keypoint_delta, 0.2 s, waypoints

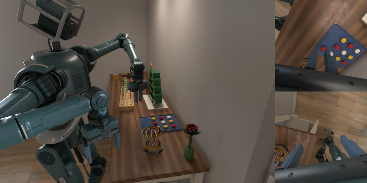R -129 438 483, 1 100 0, -80 1 -60, 96. L -8 485 978, -1 100 1, 85 1 53, 18. Base. Camera 679, -1 40 92, 100 3 0

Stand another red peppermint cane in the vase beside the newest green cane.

R500501500500499500500499500 L496501565504501485493500517 B500500500
